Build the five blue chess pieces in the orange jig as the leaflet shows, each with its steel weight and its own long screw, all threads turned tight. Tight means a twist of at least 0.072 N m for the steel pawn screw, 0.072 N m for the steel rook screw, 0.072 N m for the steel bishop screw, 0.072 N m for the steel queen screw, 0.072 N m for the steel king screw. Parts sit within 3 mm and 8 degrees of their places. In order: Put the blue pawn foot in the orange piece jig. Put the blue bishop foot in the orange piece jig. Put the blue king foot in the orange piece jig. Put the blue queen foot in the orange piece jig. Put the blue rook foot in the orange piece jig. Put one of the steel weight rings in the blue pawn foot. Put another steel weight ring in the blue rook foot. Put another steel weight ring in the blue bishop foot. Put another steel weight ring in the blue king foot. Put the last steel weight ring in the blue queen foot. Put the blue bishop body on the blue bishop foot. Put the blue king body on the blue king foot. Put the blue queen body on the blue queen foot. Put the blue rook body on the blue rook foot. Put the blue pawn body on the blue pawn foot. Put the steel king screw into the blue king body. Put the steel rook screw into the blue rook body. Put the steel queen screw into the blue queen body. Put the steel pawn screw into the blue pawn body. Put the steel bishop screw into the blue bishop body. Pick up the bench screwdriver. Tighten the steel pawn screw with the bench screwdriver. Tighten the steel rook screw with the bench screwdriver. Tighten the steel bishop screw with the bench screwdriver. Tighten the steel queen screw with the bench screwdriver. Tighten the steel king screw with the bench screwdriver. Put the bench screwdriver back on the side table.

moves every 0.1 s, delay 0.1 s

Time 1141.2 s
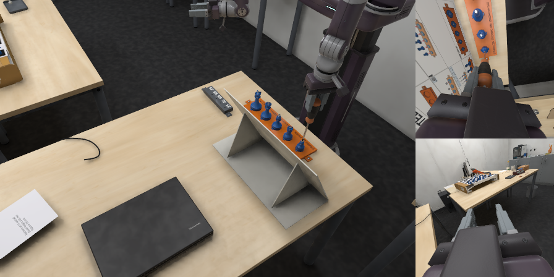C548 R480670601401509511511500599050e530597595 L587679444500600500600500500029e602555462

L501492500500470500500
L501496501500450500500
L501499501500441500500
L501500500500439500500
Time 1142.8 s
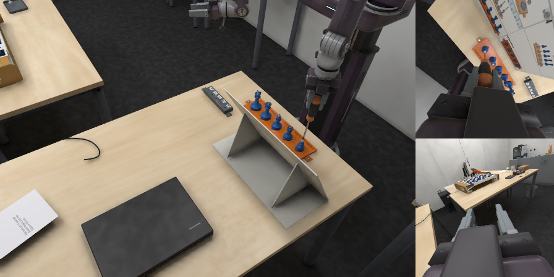C548 R480670601401509511511500599050e530597595 L587677445500600500400500501029e603554463

L501499500499440500500
L500499500499439500500
L500499500500440500500
L501499501500440500500
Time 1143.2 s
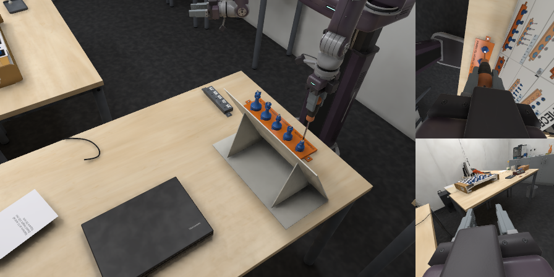C548 R480670601401509511511500599050e530597595 L587677444500600500435500424029e603554463

L501499500499440500500
L501499500499444500500
L501499500500464500500
L501499501500486500500
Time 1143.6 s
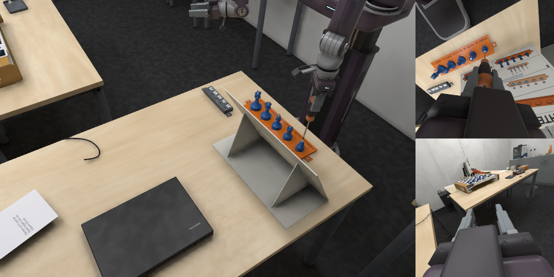C548 R480670601401509511511500599050e530597595 L587677444500600500511500401029e603554463

hold
hold
L501505500
L501509500500504500500
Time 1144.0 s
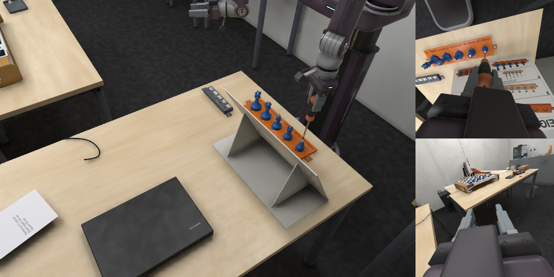C548 R480670601401509511511500599050e530597595 L587677445500600500516500401029e602555463

L502507500500525500500
L502502500500548500500
L502502500500559500500
L502502500501562500500
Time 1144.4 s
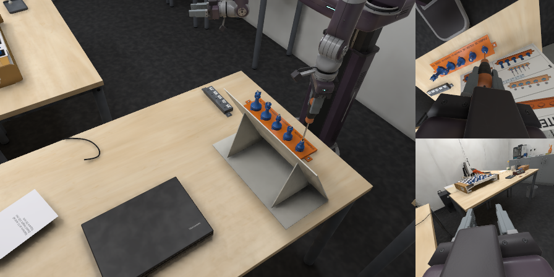C548 R480670601401509511511500599050e530597595 L587679444500600499472500404029e602556463

L502502500501563500500
L502502500501563500500
L502502500500562500500
L502502500500563500500
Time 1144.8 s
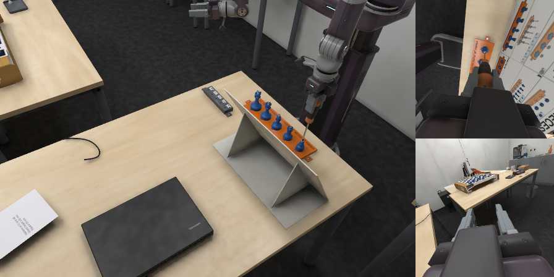C548 R480670601401509511511500599050e530597595 L587680444500600500407500462029e602556462

L502502500501563500500
L502502500501562500500
L502502500500562500500
L502502501500562500500
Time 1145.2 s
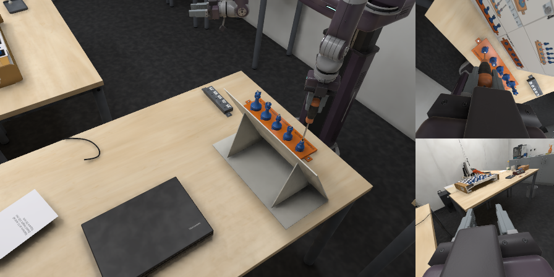C548 R480670601401509511511500599050e530597595 L587680444499600500413500549029e602556462

L501502501500563500500
L501502500501562500500
L501502500501563500500
L502502500500562500500
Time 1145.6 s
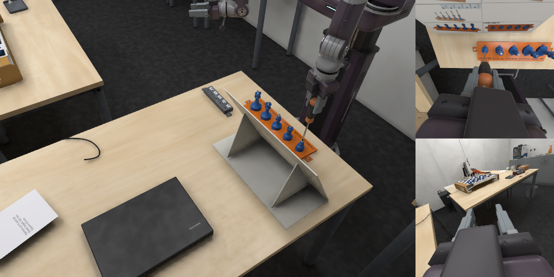C548 R480670601401509511511500599050e530597595 L587680444500600500485500599029e602556462

L502502501500562500500
L502502501500562500500
L502502500500562500500
L502502500500563500500
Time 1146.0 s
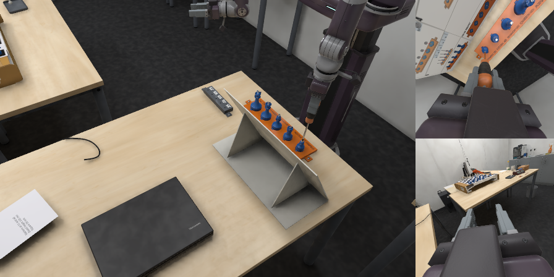C548 R480670601401509511511500599050e530597595 L587680444500600500567500574029e602556462

L502502500500563500500
L502501501500557500500
L502497501
L502493500500501500500
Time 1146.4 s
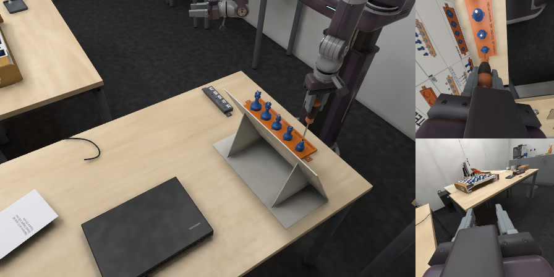C548 R480670601401509511511500599050e530597595 L587680444500600500600500501029e602556462

L501493500500471500500
L501496500500451500500
L501498500500441499500
L501499500500439499500
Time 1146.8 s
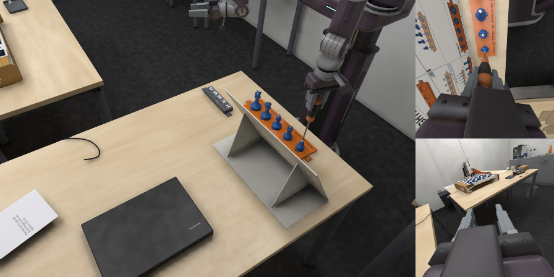C548 R480670601401509511511500599050e530597595 L587678444500600500589500546029e603554463

L500499500499439500500
L500499500499439500500
L501499501500440500500
L501499501500439500500
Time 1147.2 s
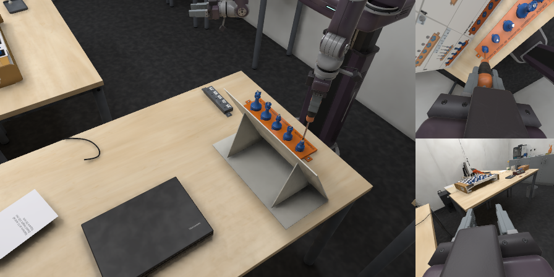C548 R480670601401509511511500599050e530597595 L587678444500600500521500598029e603554463

L501499500500439500500
L501499500500439500500
L501499501500440500500
L501499501500440500500
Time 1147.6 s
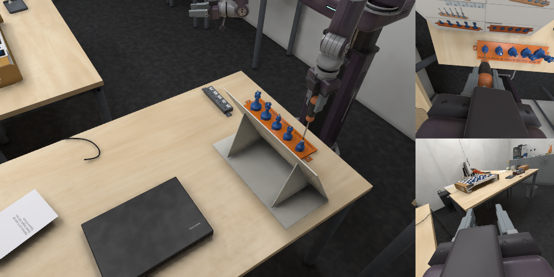C548 R480670601401509511511500599050e530597595 L587678444500600500437500578029e603554463

L501499500500440500500
L501499500499439500500
L501499500499439500500
L501499501500440500500
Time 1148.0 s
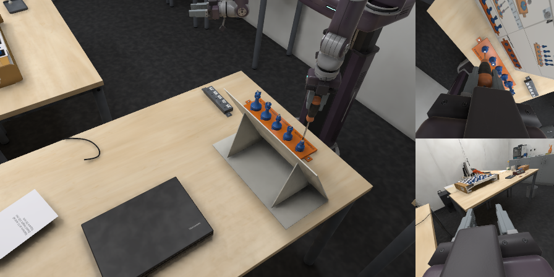C548 R480670601401509511511500599050e530597595 L587678444500600499400500502029e603554463

L501499501500440500500
L501500500500439500500
L501500500500439500500
L501499501500440500500
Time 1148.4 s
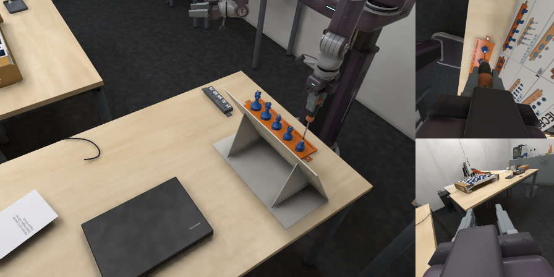C548 R480670601401509511511500599050e530597595 L587678444500600500435500424029e603554463

L501499501499439500500
L501499500499443500500
L501499500500464500500
L501499500500486500500
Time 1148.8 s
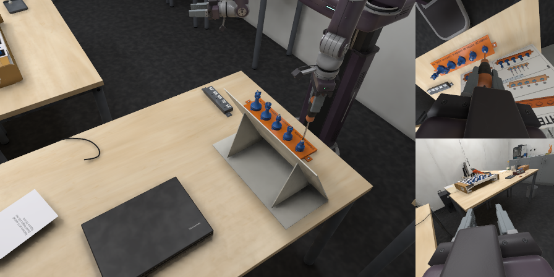C548 R480670601401509511511500599050e530597595 L587678445500600500511500401029e603554463

hold
hold
L501503501
L500507501500504500500
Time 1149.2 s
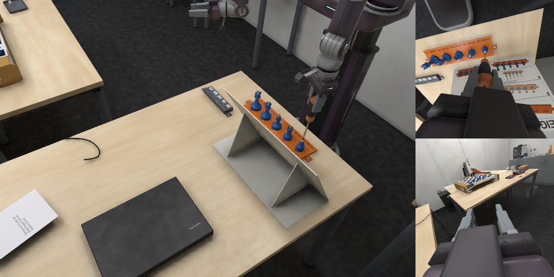C548 R480670601401509511511500599050e530597595 L587678444500600500516500401029e603555463

L500505500500525500500
L501501500500548500500
L502501500500559500500
L502501500501562500500
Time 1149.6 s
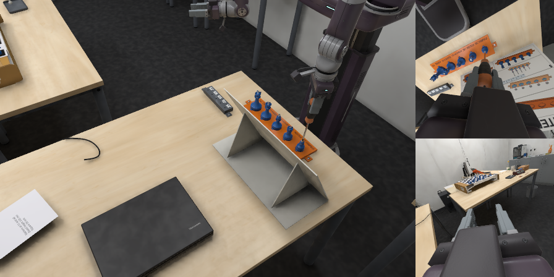C548 R480670601401509511511500599050e530597595 L587680445500600500471500404029e602556463

L502501500501562500500
L502501500500561500500
L502501500500562501500
L502501500501562500500
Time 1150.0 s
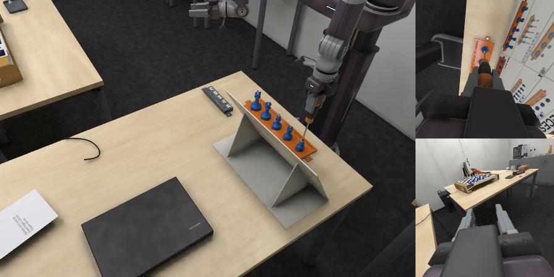C548 R480670601401509511511500599050e530597595 L587680445500600500407500463029e602556462

L501501500500562500500
L501501500500562500500
L501501500500562500500
L501501500501561500500
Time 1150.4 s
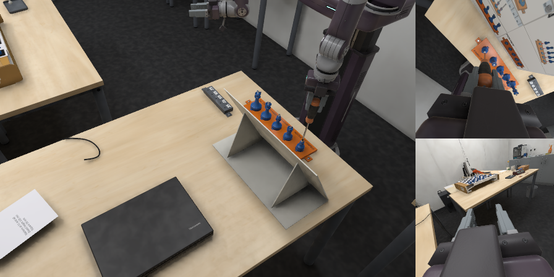C548 R480670601401509511511500599050e530597595 L587680445500600500414500550029e602556462

L501501500501561500500
L501501500500561500500
L501501500500562500500
L501501500500562500500
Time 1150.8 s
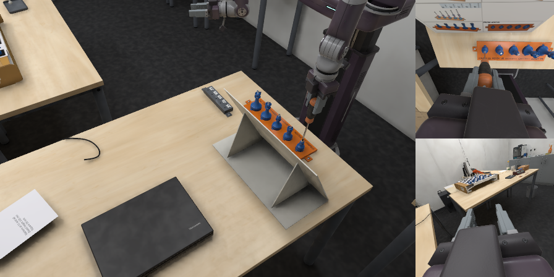C548 R480670601401509511511500599050e530597595 L587680445500600500484500599029e602556462

L501501500501562500500
L502501500501562500500
L502501500500563501500
L502501501500562501500
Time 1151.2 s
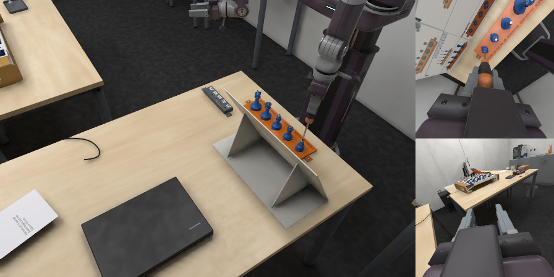C548 R480670601401509511511500599050e530597595 L587680444500600500568499573029e602556462

L501501500500561500500
L501500500500556500500
L501496500
L501492500500501500500
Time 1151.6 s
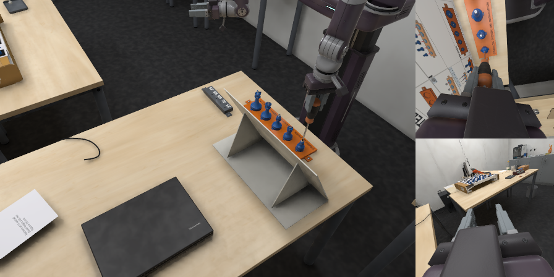C548 R480670601401509511511500599050e530597595 L587680445500600500600500500029e602556462

L501492500500470500500
L502496501500450500500
L501499501500440500500
L500499500500439500500
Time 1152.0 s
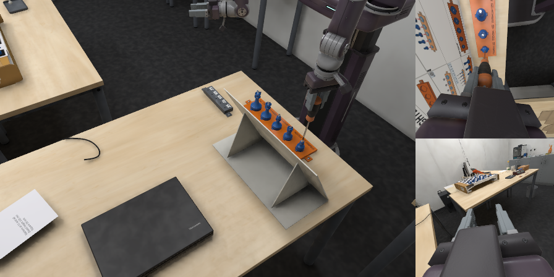C548 R480670601401509511511500599050e530597595 L587678445500600500589500546029e603554463

L500499500500440500500
L501499500500440500500
L501499500500439500500
L501499500500439499500
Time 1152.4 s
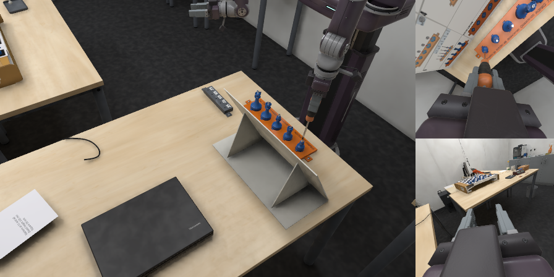C548 R480670601401509511511500599050e530597595 L587678445500600500521500598029e603554463

L501499500500439499500
L501499501500439500500
L501499501499439500500
L501499500499440500500
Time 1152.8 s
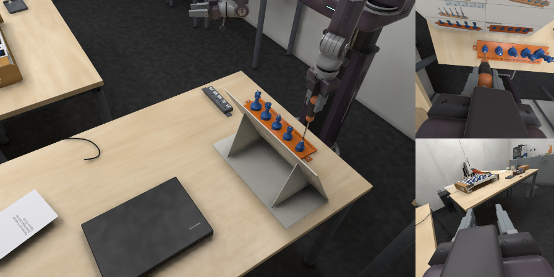C548 R480670601401509511511500599050e530597595 L587678445500600500437500578029e603554463

L501499500500440500500
L501499500500440500500
L501499500500439500500
L500499500499439500500
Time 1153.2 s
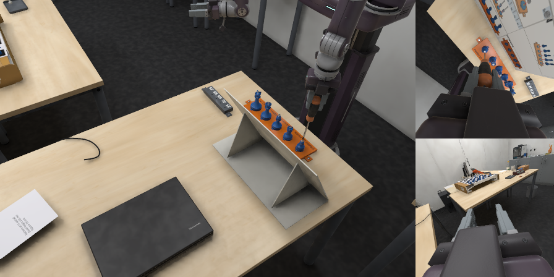C548 R480670601401509511511500599050e530597595 L587678444500600500400500502029e603554463

L501499501499439500500
L501499501499440500500
L501499500500439500500
L500499500500439500500
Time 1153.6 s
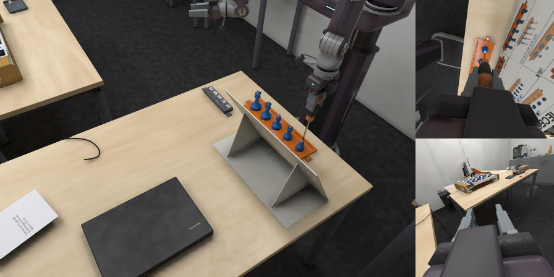C548 R480670601401509511511500599050e530597595 L587678445500600500435500424029e603554463

L501500500499440500500
L501499500499444500500
L501499501499464500500
L501499501500486500500
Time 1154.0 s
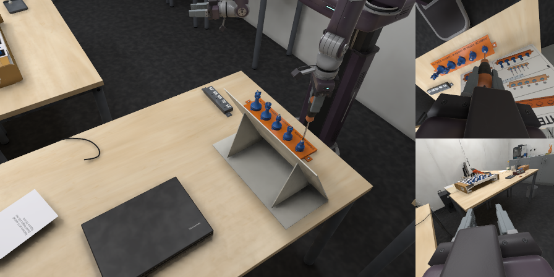C548 R480670601401509511511500599050e530597595 L587678444500600500511500401029e603554464

L501499501500498500500
L501499500
hold
L501500500
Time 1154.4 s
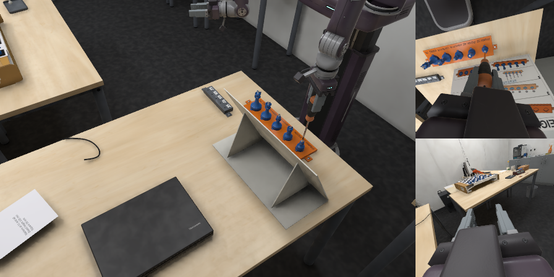C548 R480670601401509511511500599050e530597595 L587678445501600500516500401029e602554464

L501504500
L501508500500504501500
L501506500500525501500
L501502499500548500500
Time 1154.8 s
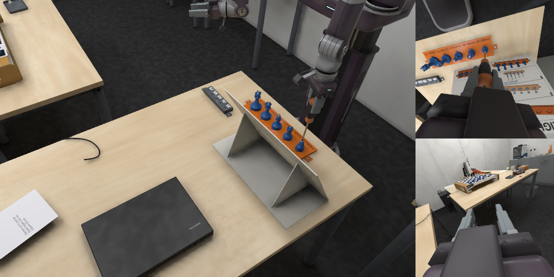C548 R480670601401509511511500599050e530597595 L587680445500600500502500400029e602556463

L502501500500559500500
L502501500501562500500
L502501500501563500500
L502501500500563500500
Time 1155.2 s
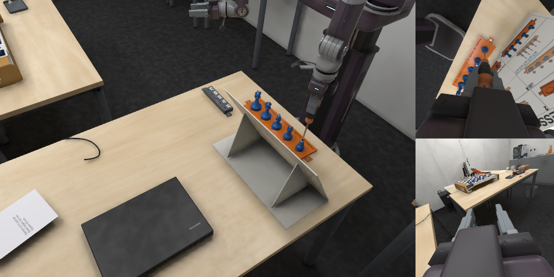C548 R480670601401509511511500599050e530597595 L587680444500600500425500434029e602556462

L502501500500563500500
L502501500500562500500
L501501500500563500500
L501501500500563500500
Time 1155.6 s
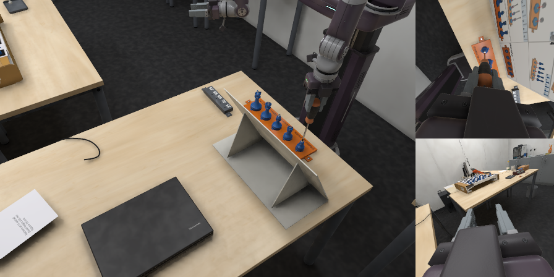C548 R480670601401509511511500599050e530597595 L587680444500600500402500518029e602556462

L501501500500563500500
L502501500501562500500
L502501500500562500500
L502502501500559500500
